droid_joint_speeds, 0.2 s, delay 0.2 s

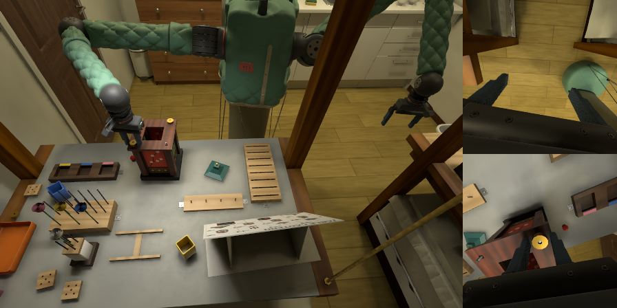R joints 122 80 -119 126 -85 89 44, 569 -447 236, 0 -1 -100, 1 -100 1, 36. L joints 33 136 -63 135 107 -51 3, 289 658 205, 0 0 -100, 0 -100 0, 110. Torso joints 652. Base. Camera 1149 -37 937, -63 -3 -78, -10 99 3

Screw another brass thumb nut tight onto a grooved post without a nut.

[-0.07, 0.01, 0.09, 0.01, -0.01, 0.02, -1.96, 0.67, 0.00, 0.00, 0.00, 0.00, 0.00, 0.00, 0.00, 0.00, 0.000, 0.000, 0.000, 0.00]
